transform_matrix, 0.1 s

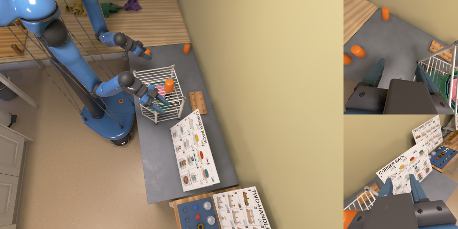R 563 -392 1208, 81 -30 -50, -34 -94 0, 44. L 415 69 1082, 60 32 -73, 53 -85 7, 78. Base. Camera 570 -815 1997, 4 44 -90, 100 6 7
right matrix: 0.470 -0.342 0.814 0.563 -0.171 -0.940 -0.296 -0.392 0.866 0.000 -0.500 1.208; gripper: 0.044
left matrix: 0.597 0.528 0.604 0.415 0.428 -0.846 0.317 0.069 0.679 0.069 -0.731 1.082; gripper: 0.078
base: 0.000 0.000 0.000

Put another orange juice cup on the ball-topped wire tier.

right matrix: 0.470 -0.342 0.814 0.564 -0.171 -0.940 -0.296 -0.393 0.866 0.001 -0.500 1.208
left matrix: 0.535 0.641 0.550 0.392 0.495 -0.765 0.411 0.106 0.685 0.052 -0.727 1.052
